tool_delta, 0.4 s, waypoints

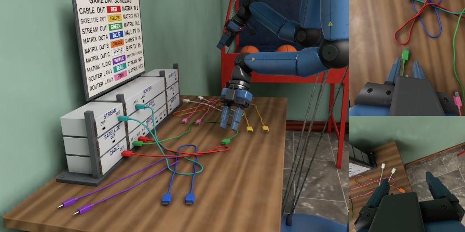R 229 193 1712, -51 82 27, 47 0 88, 94. L 160 394 1109, -32 86 -39, -78 0 63, 32. Base. Camera 446, -2 30 95, 100 6 0

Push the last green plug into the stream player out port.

R500500500 L504494539503500495500 B500500500
